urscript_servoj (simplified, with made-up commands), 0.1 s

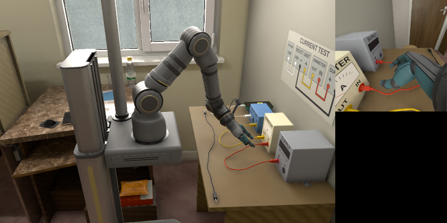R joints -8 37 14 128 84 -64 45, 466 -25 68, 76 -17 -63, -22 -97 -2, 28, tips 13 11 104, 13 67 105, 5 37 63. Torso joints 573. Base. Camera 78 -905 693, 5 88 -47, 100 -7 -3
servoj([-0.1380, 0.6397, 0.2365, 2.2296, 1.4655, -1.1197, 0.7825])
rq_move(168)
set_thumb([0.013, 0.011, 0.104])
set_index([0.013, 0.067, 0.105])
set_middle([0.005, 0.037, 0.063])
set_torso([0.573])
set_base([0.000, 0.000, 0.0000])

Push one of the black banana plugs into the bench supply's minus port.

servoj([-0.0950, 0.5897, 0.2525, 2.2552, 1.6772, -1.1561, 0.7635])
set_middle([0.005, 0.037, 0.062])
